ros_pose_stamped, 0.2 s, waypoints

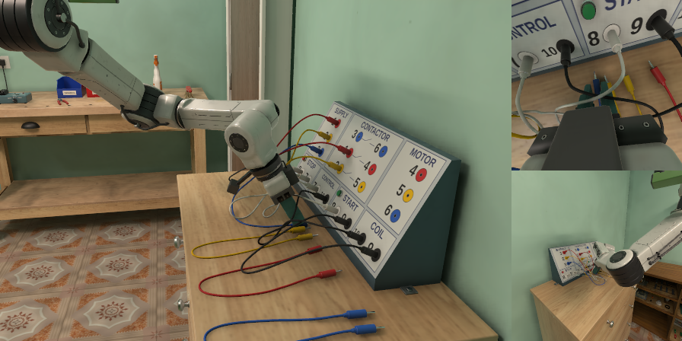R 821 -8 26, 49 -4 -87, -8 -100 0, 17. Base. Camera 544 -863 451, 20 92 -33, 98 -21 1
pose: {position: {x: 0.8215, y: -0.0076, z: 0.0260}, orientation: {x: 0.966, y: -0.039, z: 0.255, w: 0.009}}
gripper: {position: 0.0173}
base: {forward: 0.0000, left: 0.0000, turn_left: 0.000}

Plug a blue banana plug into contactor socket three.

pose: {position: {x: 0.8256, y: -0.0083, z: 0.0186}, orientation: {x: 0.966, y: -0.039, z: 0.256, w: 0.010}}
base: {forward: 0.0002, left: 0.0000, turn_left: 0.000}
